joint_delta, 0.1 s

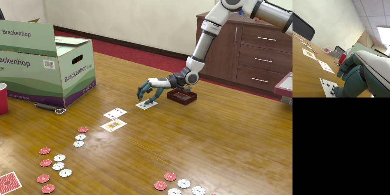R joints 80 63 17 100 -37 -54 -2, 671 -725 25, 51 -38 -77, 62 -46 64, 24, tips 16 29 124, 23 67 125, 6 67 125, -10 40 66. Camera 1615 65 637, -69 -57 -44, -63 78 -1

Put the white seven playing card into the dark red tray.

R535506490478434506542503t499497501i500500500m500499500r500500500
